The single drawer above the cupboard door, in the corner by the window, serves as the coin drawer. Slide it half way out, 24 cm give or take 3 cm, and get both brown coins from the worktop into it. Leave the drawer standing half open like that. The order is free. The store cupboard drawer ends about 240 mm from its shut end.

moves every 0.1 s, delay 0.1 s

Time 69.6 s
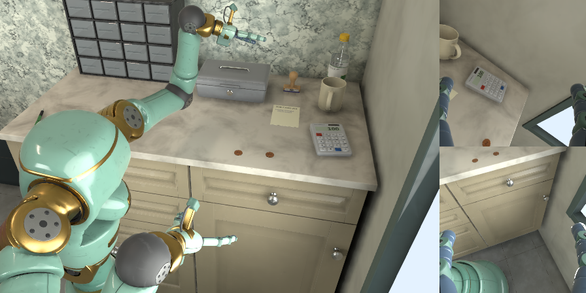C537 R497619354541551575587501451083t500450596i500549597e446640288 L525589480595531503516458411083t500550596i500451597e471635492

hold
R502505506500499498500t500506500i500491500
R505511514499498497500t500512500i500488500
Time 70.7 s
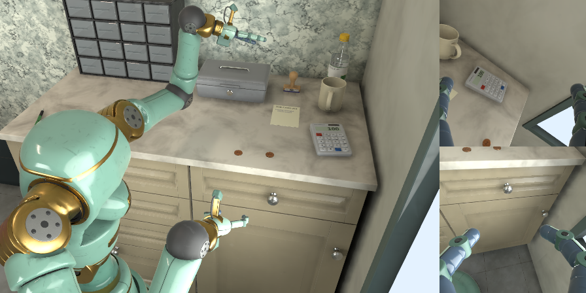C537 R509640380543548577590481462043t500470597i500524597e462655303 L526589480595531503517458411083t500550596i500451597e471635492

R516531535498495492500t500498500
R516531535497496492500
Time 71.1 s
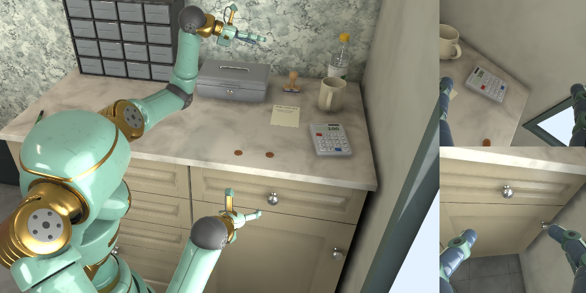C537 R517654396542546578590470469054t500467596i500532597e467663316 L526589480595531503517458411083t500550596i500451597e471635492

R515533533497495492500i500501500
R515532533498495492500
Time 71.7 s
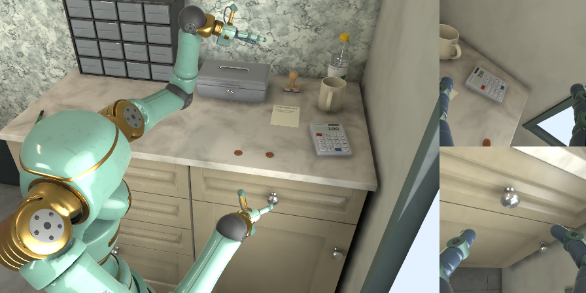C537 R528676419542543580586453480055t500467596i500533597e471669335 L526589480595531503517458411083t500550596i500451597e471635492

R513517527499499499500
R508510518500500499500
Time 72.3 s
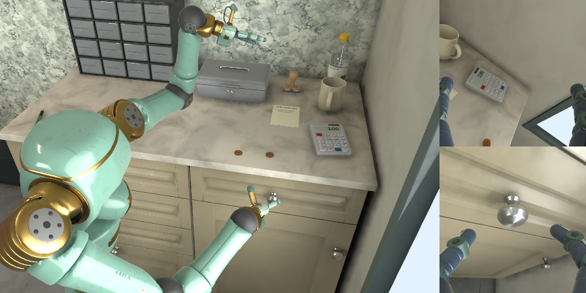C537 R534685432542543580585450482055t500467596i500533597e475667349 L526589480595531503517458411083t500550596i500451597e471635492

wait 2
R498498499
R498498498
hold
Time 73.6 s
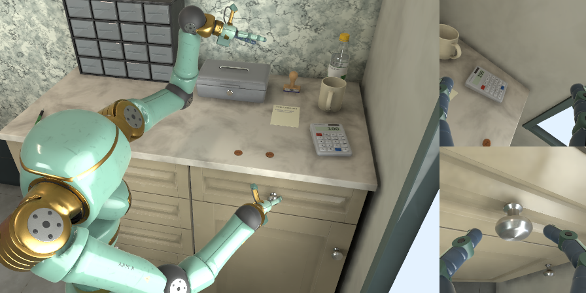C537 R538688439542543580585450482045t500472596i500527597e477665358 L526589480595531503517458411083t500550596i500451597e471635492

R506507514t500507499i500486497
R504504508t500501500i500499500
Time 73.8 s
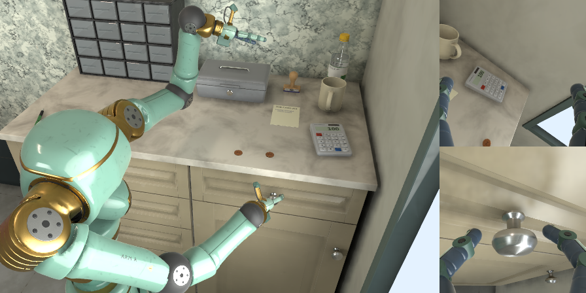C537 R540690442542543580585450482042t500472596i500524596e478663363 L526589480595531503517458411083t500550596i500451597e471635492

R501501503t500510499i500489498
Rt500498500i500506501
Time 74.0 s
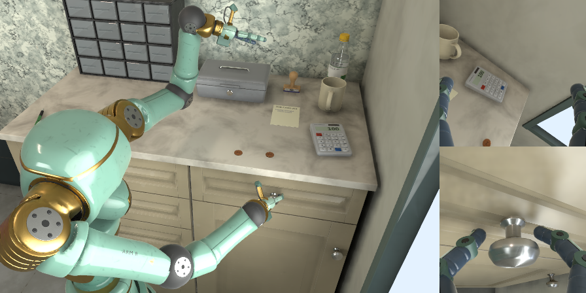C537 R541691443542543580585450482036t500474596i500521596e478662364 L526589480595531503517458411083t500550596i500451597e471635492

hold
Rt500505500i500496501
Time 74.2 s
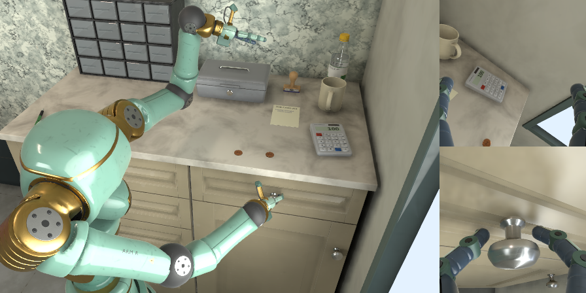C537 R541691443542543580585450482034t500476596i500521596e478662365 L526589480595531503517458411083t500550596i500451597e470635492

Rt500512500i500488500
Rt500512500
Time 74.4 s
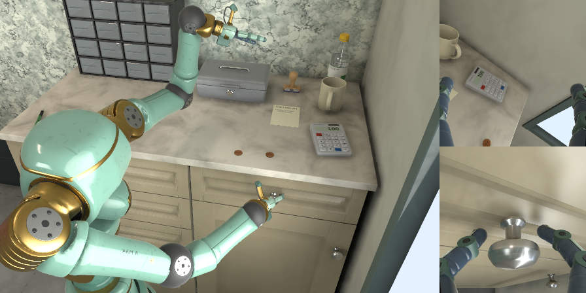C537 R541691443542543580585450482032t500478596i500521597e478662365 L526589480595531503517458411083t500550596i500451597e470635492

Rt500505500i500497499
Rt500508497i500487495
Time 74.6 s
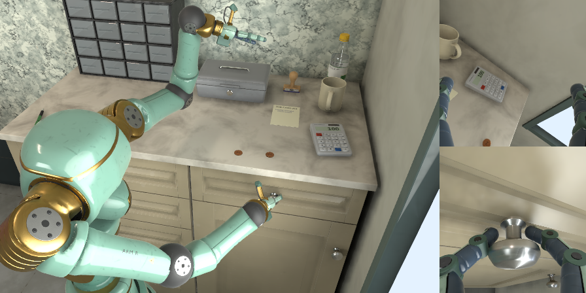C537 R540691443542543580585450482018t500485596i500513597e478662365 L526589480595531503517458411083t500550596i500451597e470635492

Rt500518491i500475485
Rt500519490i500475485
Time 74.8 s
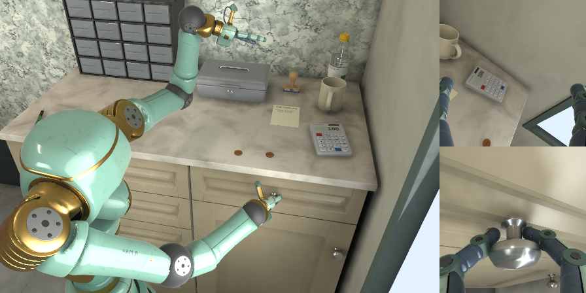C537 R540691443542543580585450482013t500486596i500511595e478662365 L526589480595531503517458411083t500550596i500451597e470635492

Ri500476485
Rt500518490i500473481
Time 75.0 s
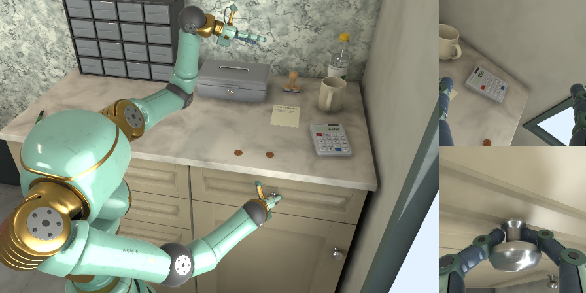C537 R541691444542543580585450482009t500489594i500509595e478662365 L526589480595531503517457411083t500550596i500451597e470635492

Rt500520488i500470477
Rt500522486i500468473
Rt500523484i500467470
R497498493t500523485
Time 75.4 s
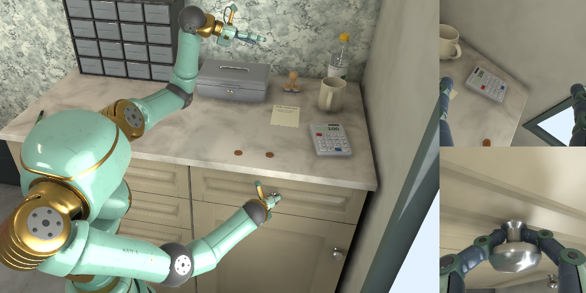C537 R541691444543543580585450482008t500490594i500509594e478662365 L526589480595531503517458411083t500550596i500451597e470635492

R496498486t500522486
R494498475e501507473
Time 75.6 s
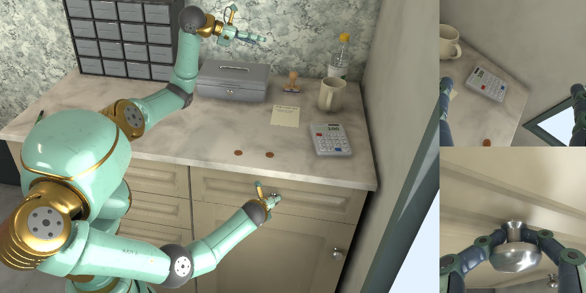C537 R540691443543543580585450481008t500490594i500509594e477662365 L526589481595531503517457411083t500550596i500451597e470635492

R491498463e499510462
R489498454e495510456
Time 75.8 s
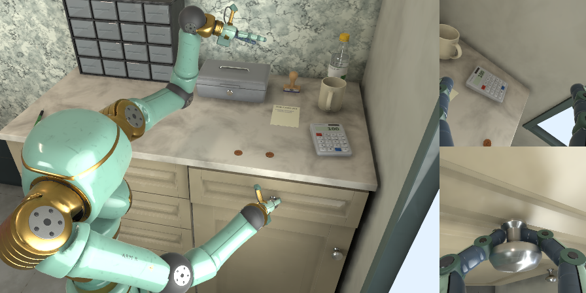C537 R539691438543543580584450481008t500490594i500509594e477664360 L526589481595531503517457411083t500550596i500451597e470635492

R489498452e493508455
R489498453
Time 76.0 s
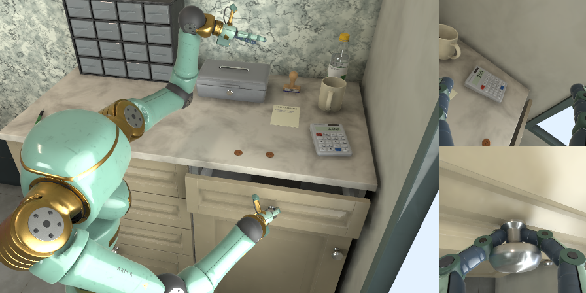C537 R537691426543543579584450481008t500490594i500509594e475668345 L526589480595531503516458411083t500550596i500451597e470635492

R489498453
R489498452
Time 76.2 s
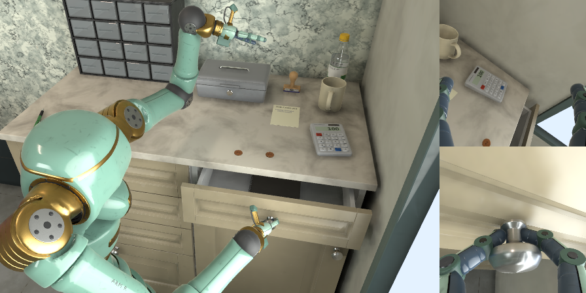C537 R535691419543543579584450481008t500490594i500509594e474668341 L526589480595531503516458411083t500550596i500451597e470635492

R489498452
R489498452
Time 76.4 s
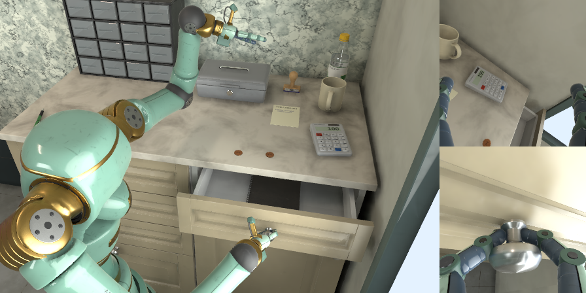C537 R533691406543543579584450481008t500490594i500509594e469669328 L526589480595531503516458411083t500550596i500451597e470635492

R489498453
R490498457
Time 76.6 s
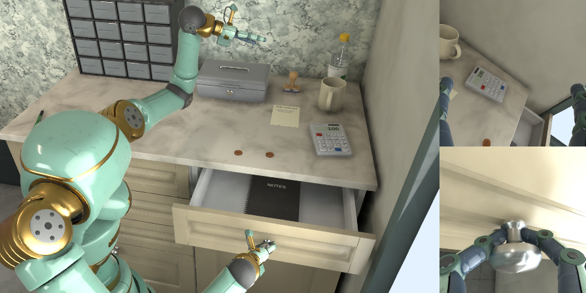C537 R531691399543543579584450481008t500490594i500509594e467668324 L526589480595531503516458411083t500550596i500451597e470635492

R491498463
R493498473
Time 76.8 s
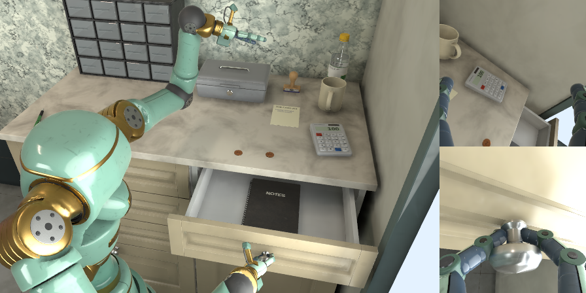C537 R529691389543543579584450481008t500490593i500509594e462667315 L526589480595531503516458411083t500550596i500451597e470635492

R495498483
R497498492
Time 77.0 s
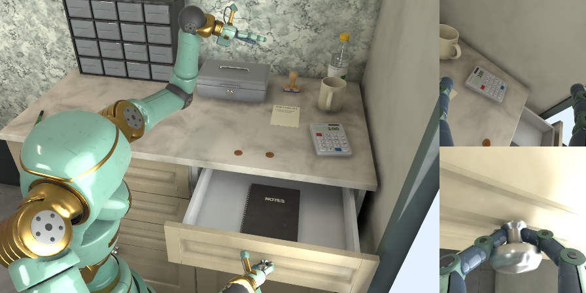C537 R529691385543543580584450481008t500490593i500509594e460666313 L526589480595531503516458411083t500550596i500451597e470635492

hold
hold
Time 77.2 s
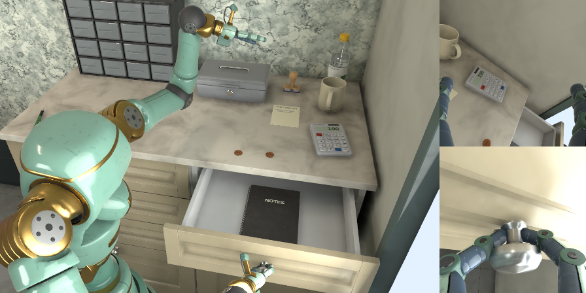C537 R528691385543543580584450481008t500490593i500509594e460666312 L526589480595531503517458411083t500550596i500451597e470635492

hold
Rt500512495i500479488
Rt500500499i500499500
Rt500498500i500502500
R498498498t500497500i500503500
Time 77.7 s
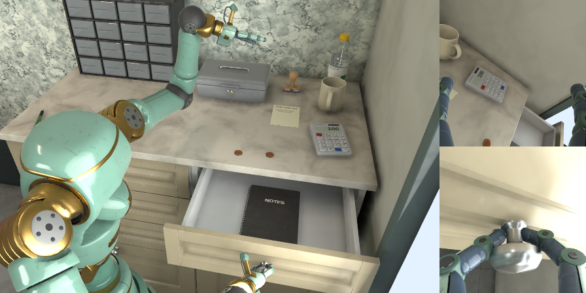C537 R528691385543543580584450482010t500489594i500510595e460666312 L526589480595531503517458411083t500550596i500451597e470635492

Rt500490501i500511501
Rt500486502i500514501
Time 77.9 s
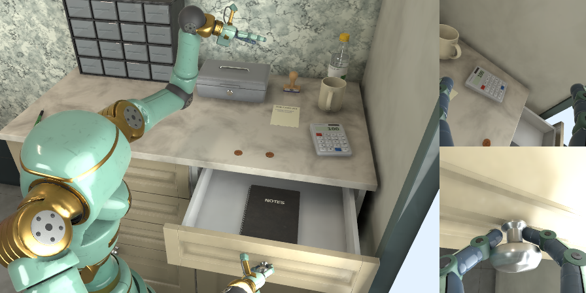C537 R528691385542543580585450482016t500486594i500513595e460666312 L526589480595531503516458411083t500550596i500451597e470635492

hold
Rt500495501i500506501
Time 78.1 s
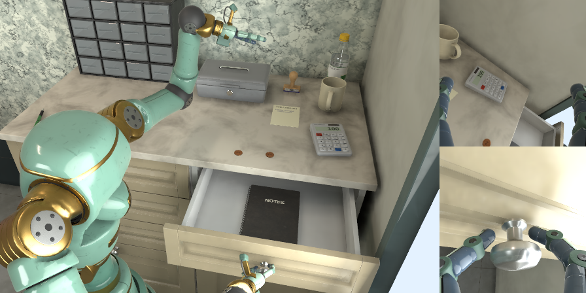C537 R528691384542543580585450482034t500476596i500521596e460666312 L526589480595531503516458411083t500550596i500451597e470635492

hold
Rt500501500
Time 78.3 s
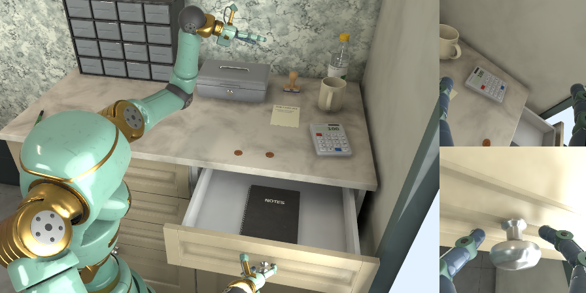C537 R528691385542543580585450482041t500474596i500525597e460666312 L526589480595531503517458411083t500550596i500451597e470635492

R498497497t500491500i500510500
R495494492e498494492
R491489485t500490500i500510500
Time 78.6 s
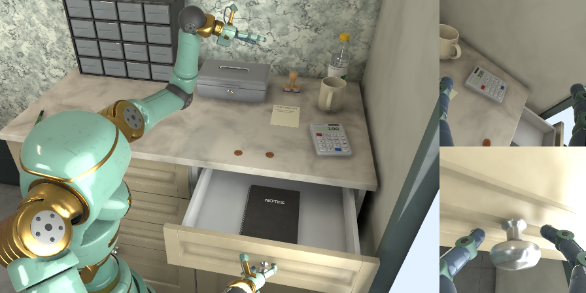C537 R528690384542543580585450482044t500472596i500527597e460666312 L526589480595531503517458411083t500550596i500451597e470635492

R487484478t500485500i500517500
R485479475t500487501i500515500
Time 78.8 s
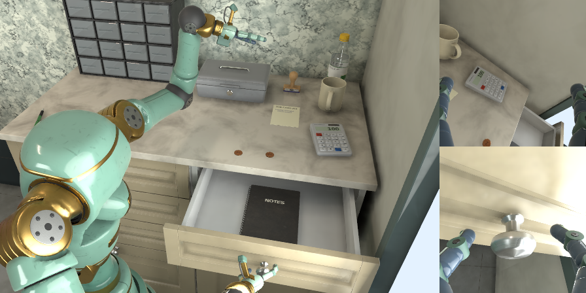C537 R526688380542543580585450482061t500464596i500536597e457663306 L526589480595531503517458411083t500550596i500451597e471635492

R486476475
R488478479t500496499
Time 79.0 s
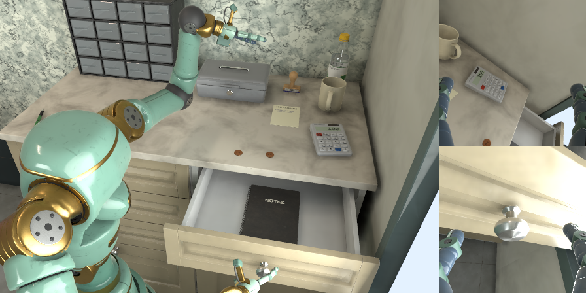C537 R523683374542543580585450482083t500453597i500548597e453660301 L526589480595531503516458411083t500550596i500451597e471635492

R491484484t500498499
R494490490
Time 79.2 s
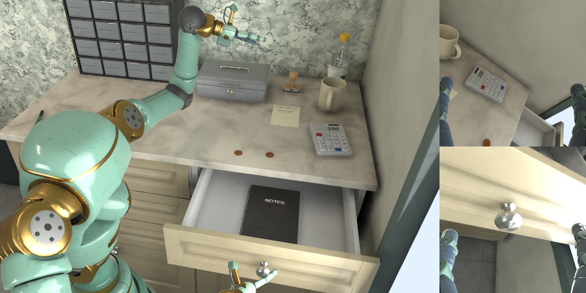C537 R521679370542543580585450482083t500451597i500549597e451657298 L526589480595531503516458411083t500550596i500451597e471635492

hold
hold
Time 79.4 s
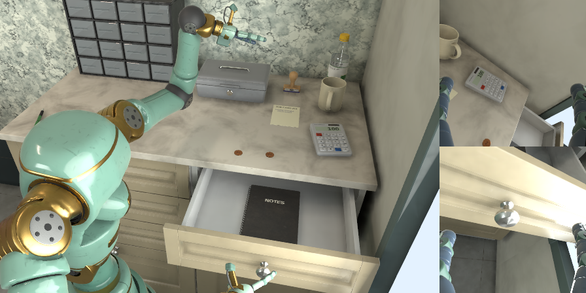C537 R520677369542543580585450482083t500451596i500549597e450657297 L526589480595531503516458411083t500550596i500451597e471635492

hold
hold
hold
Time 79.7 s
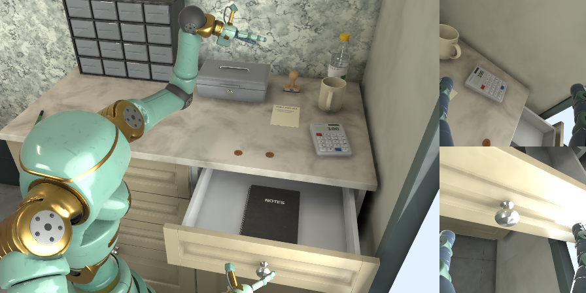C537 R520677369542543580585450482083t500450596i500549597e450657297 L526589480595531503516458411083t500550596i500451597e471635492

hold
R499500500
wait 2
R499499500
hold
R499497500 L499500499
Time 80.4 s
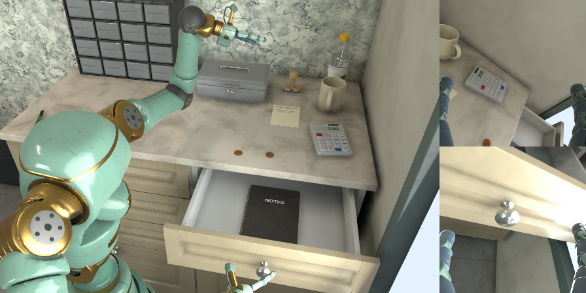C537 R520677369542543580585450482083t500450596i500549597e450657298 L526589480595531503517458411083t500550596i500451597e471635492

R499495500e500499502 Le502502498
R499493499e498498503 Le502502496
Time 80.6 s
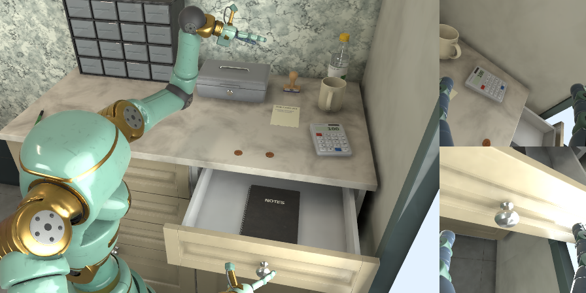C537 R520676369542543580585450482083t500450596i500549597e450657298 L526589480595531503517458411083t500550596i500451597e471636492

R499490499e498496504 Le502502495
R499488500e498493504 Le501502495
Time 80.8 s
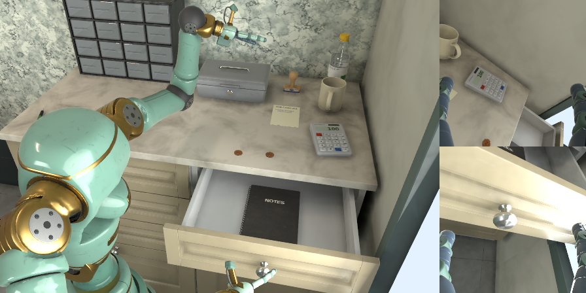C537 R520675369542543580585450482083t500450596i500549597e450656298 L526589480595531503516458411083t500550596i500451597e471636492

R499486500e498491504 Le501502494
R499484500e498489504 Le501502493
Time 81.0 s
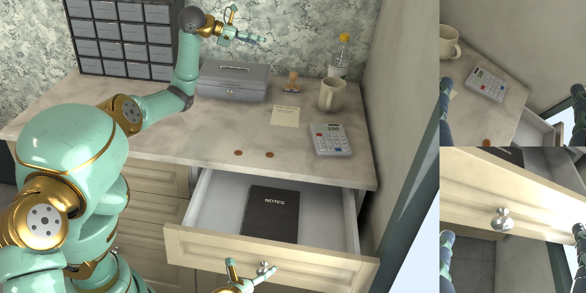C537 R520672369542543580585450482083t500450596i500549597e449655299 L526589480595531503516458411083t500550596i500451597e471636490

R498482499e498487504 Le499502492
R499481499e498485504 Le498502491
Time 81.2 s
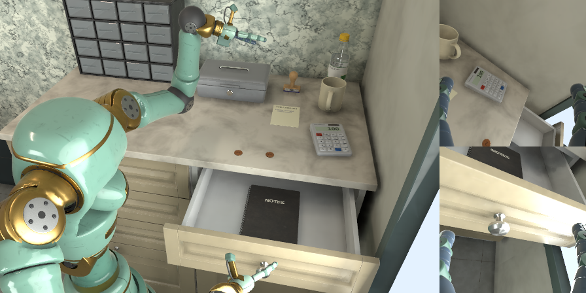C537 R520669369542543580585450482083t500450596i500549597e449652300 L526589480595531503516458411083t500550596i500451597e472636489

R499480500e499484504 Le497502490
R499479500e499483504 Le496501489
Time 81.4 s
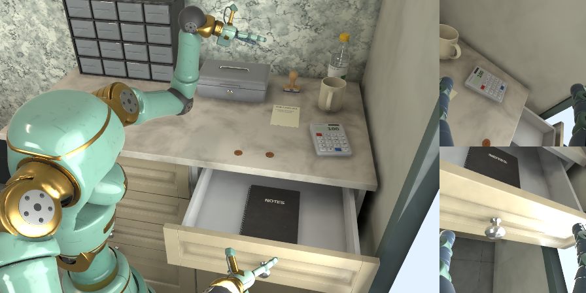C537 R520663369542543580585450482083t500450596i500549597e448647301 L526589480595531503516458411083t500550596i500451597e471637486

R499477500e499482504 Le495501489
R499477500e499482504 Le493500489
